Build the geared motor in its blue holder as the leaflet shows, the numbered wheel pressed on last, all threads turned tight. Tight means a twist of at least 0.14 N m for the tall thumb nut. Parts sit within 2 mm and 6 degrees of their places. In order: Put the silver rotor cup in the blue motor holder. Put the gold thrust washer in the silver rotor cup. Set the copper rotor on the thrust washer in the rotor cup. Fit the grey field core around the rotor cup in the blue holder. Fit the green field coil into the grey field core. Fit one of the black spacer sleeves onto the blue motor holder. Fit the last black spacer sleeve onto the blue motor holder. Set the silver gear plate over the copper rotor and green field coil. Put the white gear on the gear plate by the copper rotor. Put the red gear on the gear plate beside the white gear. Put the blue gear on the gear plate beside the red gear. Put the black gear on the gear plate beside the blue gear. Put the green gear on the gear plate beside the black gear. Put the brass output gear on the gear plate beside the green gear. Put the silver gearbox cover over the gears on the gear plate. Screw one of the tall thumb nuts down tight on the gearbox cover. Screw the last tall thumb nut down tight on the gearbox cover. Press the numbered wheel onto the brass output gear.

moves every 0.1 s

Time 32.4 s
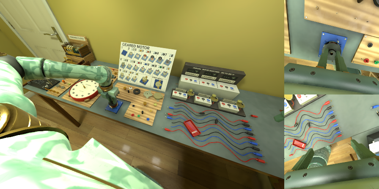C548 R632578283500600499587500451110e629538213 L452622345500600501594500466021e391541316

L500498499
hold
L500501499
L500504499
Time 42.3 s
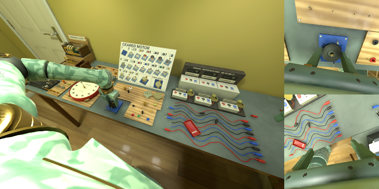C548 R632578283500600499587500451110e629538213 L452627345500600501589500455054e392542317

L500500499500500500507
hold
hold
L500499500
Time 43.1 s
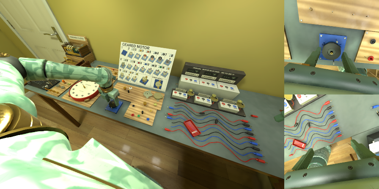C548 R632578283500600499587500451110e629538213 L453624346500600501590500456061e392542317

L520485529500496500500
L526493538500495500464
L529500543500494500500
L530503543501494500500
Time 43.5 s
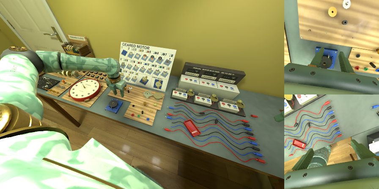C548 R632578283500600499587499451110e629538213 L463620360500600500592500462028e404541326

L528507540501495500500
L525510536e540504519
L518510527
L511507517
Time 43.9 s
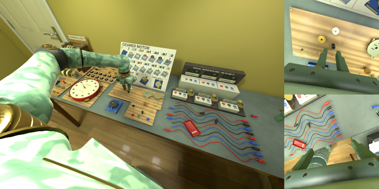C548 R632578283500600499587499451110e629538213 L473624375500600500594500466025e419543333

L505504508
L502501503
hold
hold
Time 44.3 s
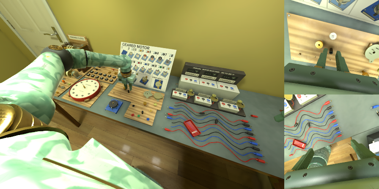C548 R632578283500600499587500451110e629538213 L475625377500600501594500466025e422544334

L499505500
L499510500
L500512499
L500510499
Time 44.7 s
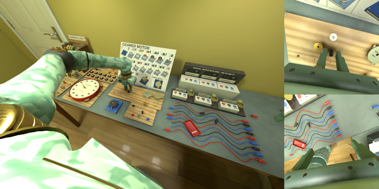C548 R632578283500600499587500451110e629538213 L475629377500600501594500466025e422545334

L500506499
L500503500
hold
hold
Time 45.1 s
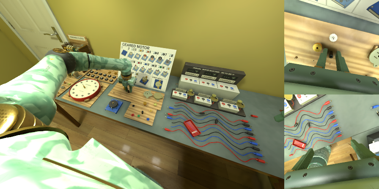C548 R632578283500600499587500451110e629538213 L475630377500600501594500466025e423546335

L499499500500500500474
hold
hold
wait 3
L500493499
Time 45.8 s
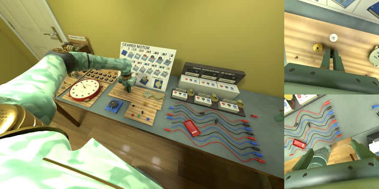C548 R632578283500600499587500451110e629538213 L474630377500600501594500466010e423546335

L499486498
L495475491
L488469482
L479475470
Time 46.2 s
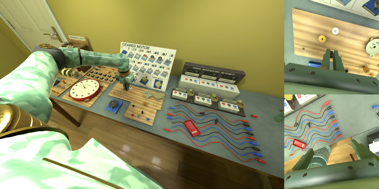C548 R632578283500600499587500451110e629538213 L471620373500600502594500466010e417542333

L472486460
L470494457
L473499460
L481503471
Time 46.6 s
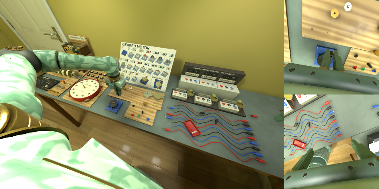C548 R632578283500600499587500451110e629538213 L460618356500600501594500466010e401540324

L488506483
L495504493
L498502498
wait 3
L500500499
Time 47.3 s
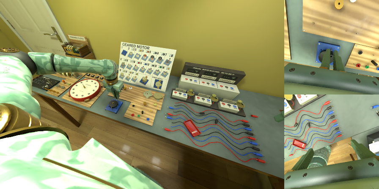C548 R632578283500600499587500451110e629538213 L458619354500600501594500466010e398541321

L499501499
L499503499
L500504499
L500505500
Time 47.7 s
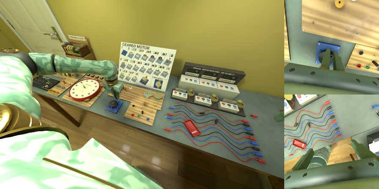C548 R632578283500600499587500451110e629538213 L458621353500600501594500466010e398541321

L500505500
L500505499
L500505499
L500505500
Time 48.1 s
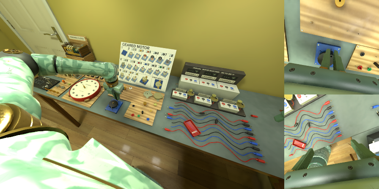C548 R632578283500600499587500451110e629538213 L458623353500600501594500466010e398542322

L500505500
L500505500
L500505499
L500506499
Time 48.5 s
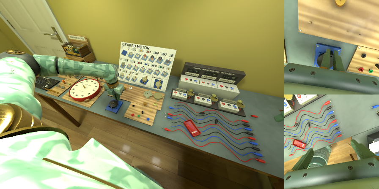C548 R632578283500600499587500451110e629538213 L458625354500600501594500466010e399542322

L500506500
L499505500
L499505500
L500505499500499500500
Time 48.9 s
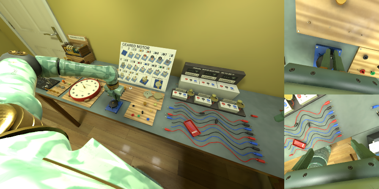C548 R632578283500600499587500451110e629538213 L458628354500600501594500466010e399543322

L500505500
hold
hold
L499501499500500500510
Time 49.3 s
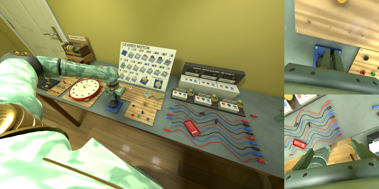C548 R632578283500600499587500451110e629538213 L458629354500600501594500467010e400544323

L499501499500500500507
hold
L500499500
L500498500
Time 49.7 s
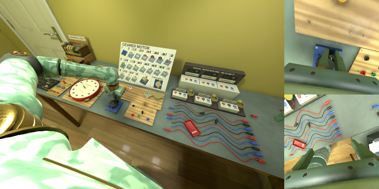C548 R632578283500600499587500451110e629538213 L458629353500600500594500467017e400544323

L500492500
L502486499
L509479494e501492501
L519477489e506491505
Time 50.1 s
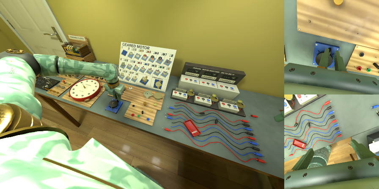C548 R632578283500600499587499451110e630538213 L460623352499600501594501467019e399542322

L533484480e518492513
L548491472500501499508
L551499470
L550500471500500500500
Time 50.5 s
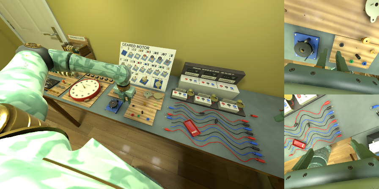C548 R632578283500600499587500451110e629538213 L479620342500600501594500466025e409540329

L549500471
L548500471
L542502475
L532506481
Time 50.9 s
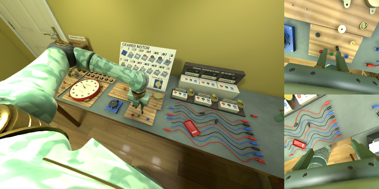C548 R632578283500600499587500451110e629538213 L498621331500600501594501467025e428540336

L517510489
L506513496
L500509500
hold
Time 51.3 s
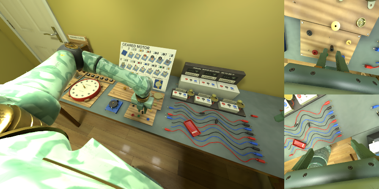C548 R632578283500600499587500451110e629538213 L501625329500600501594500467025e434543337

hold
hold
L499504500
L499510500
L499512499
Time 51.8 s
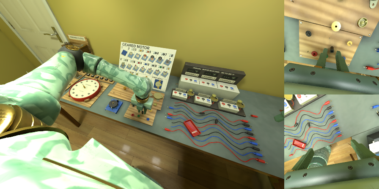C548 R632578283500600499587500451110e629538213 L500628329500600501594500466025e434544337

L499510499
L500506500
L500503500
hold
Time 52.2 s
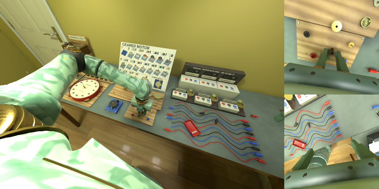C548 R632578283500600499587500451110e629538213 L500630329500600501594500466025e434546337

hold
L500500500500500500474
hold
hold
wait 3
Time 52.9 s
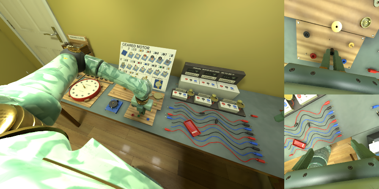C548 R632578283500600499587500451110e629538213 L500630329500600501594500466010e434546337

L500494499
L498487499
L491477501
L481471502
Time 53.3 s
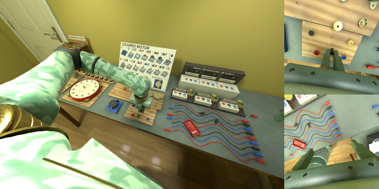C548 R632578283500600499587500451110e629538213 L498624330500600501594500466010e432543337

L466475503
L454484505
L447492506
L446497506
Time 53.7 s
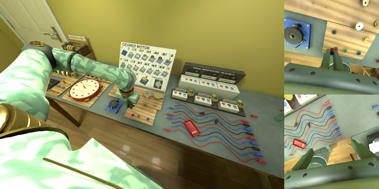C548 R632578283500600499587500451110e629538213 L479617332501600501594500467010e413539331

L446500505
L447500505
L450500505
L457501505
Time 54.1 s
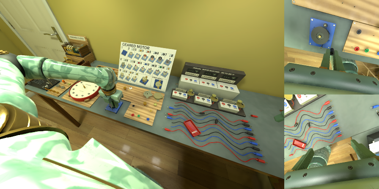C548 R632578283500600499587500451110e629538213 L458617334501600501594500466010e393540317

L470504503
L483505502
L493504501
hold
